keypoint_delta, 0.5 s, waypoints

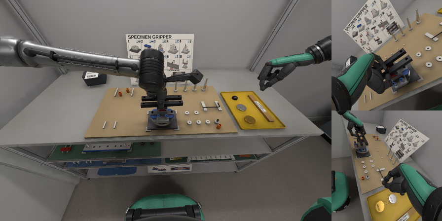R 376 253 349, -23 94 -25, -74 0 67, 0, tips 9 46 124, 21 48 123, 6 44 68, -10 41 60, -22 41 54. L -17 309 314, 0 100 -1, 4 -1 -100, 5, tips 19 -33 106, 18 -62 108, 7 -44 67, -10 -42 59, -22 -41 53. Base. Head -3 40. Camera 457, 1 74 67, 100 -1 0

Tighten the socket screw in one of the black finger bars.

R500499501504501496497501502t501500500i500500500m500500499r500500500l500500500 L501498499509501509489500493t499500500i500501500m499500507r500502505l500501504 B500500500
